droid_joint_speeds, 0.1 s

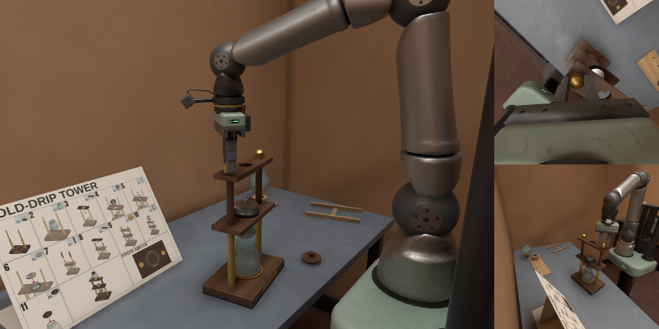R joints -16 3 4 110 0 68 147, 417 139 337, 0 0 -100, 81 -59 0, 27. Torso joints 454. Base. Camera -99 708 550, 61 -75 -27, -77 -63 0

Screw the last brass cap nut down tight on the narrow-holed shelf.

[0.00, 0.00, 0.00, 0.00, 0.00, 0.00, 0.00, 0.65, 0.000, 0.000, 0.000, 0.00]
